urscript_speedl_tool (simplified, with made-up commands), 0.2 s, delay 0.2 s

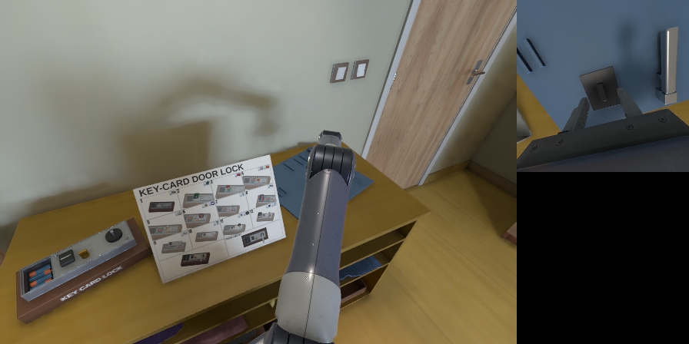R 246 681 719, 0 100 -1, 83 1 56, 54. Base. Camera 734, 0 64 77, 100 0 0

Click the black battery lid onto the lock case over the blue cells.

speedl(in_tool([0.002, -0.003, 0.000, 0.00, 0.00, 0.00]), a=5)
rq_move(129)
set_base([0.000, 0.000, 0.00])
